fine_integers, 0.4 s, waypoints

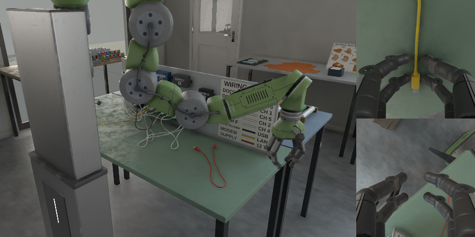R 353 -503 186, 0 0 -100, -72 70 0, 24, tips 19 -20 147, 18 20 147, -18 20 147, -18 -20 147. L 321 596 15, 0 1 -100, -41 -91 -1, 15, tips 18 15 146, 18 -16 146, -18 -16 146, -18 17 146. Base. Camera -490 -784 665, 70 61 -37, 65 -76 0
35274,-50329,18564,-12211,28904,-23,2395,1883,-1980,14670,1842,2015,14680,-1842,2025,14656,-1842,-2028,14663,32148,59634,1458,-30641,6643,-19,1519,1821,1497,14639,1842,-1622,14621,-1842,-1574,14648,-1842,1674,14626,0,0,0

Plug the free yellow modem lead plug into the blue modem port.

35277,-50282,18590,-12213,28909,-39,2413,1885,-1911,14643,1842,2074,14684,-1842,2057,14642,-1842,-2053,14648,32108,59601,1275,-30659,6641,-27,363,1820,846,14638,1842,-996,14625,-1842,-1258,14660,-1842,1607,14638,7,-6,-2
